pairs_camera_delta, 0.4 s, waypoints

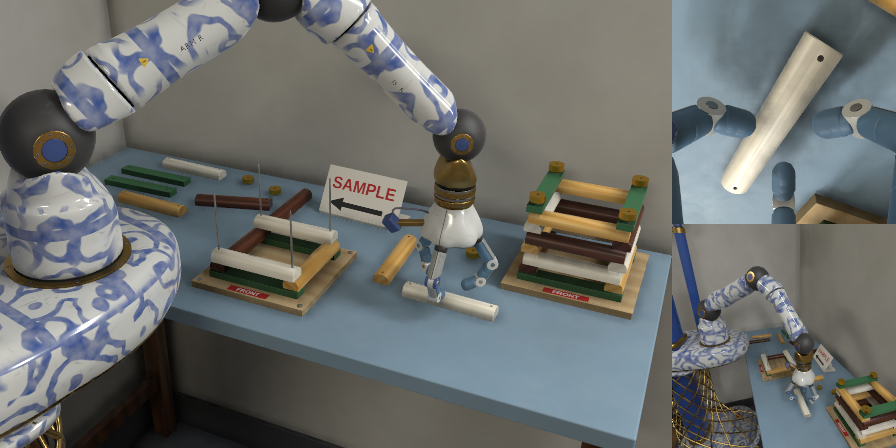R 170 100 1205, -1 89 46, 49 -40 78, 43, tips 0 -30 133, 26 15 133, -26 14 133. Base. Camera 1463, 0 -89 -46

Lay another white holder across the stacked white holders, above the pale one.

position x=+5 y=+22 z=+8 rotation rx=+0.1 ry=+0.0 rz=-0.1 grip=-1 thumb thumb_x=+0 thumb_y=+0 thumb_z=-1 index index_x=+0 index_y=+0 index_z=+0 middle middle_x=+0 middle_y=+0 middle_z=+0 | base forward=+0 left=+0 turn_left=+0.0
